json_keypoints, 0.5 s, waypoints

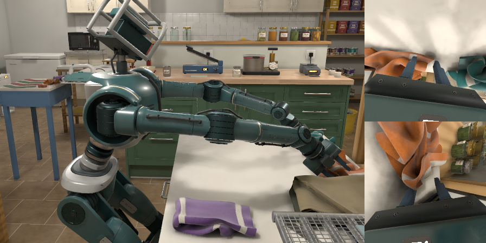R 773 -105 834, 75 11 -65, 64 10 76, 46. L 751 119 819, 61 -17 -78, 28 96 0, 43. Base. Camera 300 -1148 1312, -5 96 -28, 100 5 0
{"right": {"points": [683.0, -117.8, 912.0, 752.0, -108.2, 808.9, 794.6, -101.7, 859.3]}, "left": {"points": [678.5, 139.5, 911.8, 759.9, 149.3, 818.7, 742.4, 88.5, 818.5]}, "base": [0.0, 0.0, 0.000]}

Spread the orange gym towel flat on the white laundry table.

{"right": {"points": [689.9, -117.0, 911.4, 759.1, -107.4, 808.3, 801.6, -100.9, 858.8]}, "left": {"points": [679.9, 139.4, 909.1, 761.4, 149.5, 816.0, 743.9, 88.7, 815.6]}, "base": [-0.2, 0.2, 0.000]}
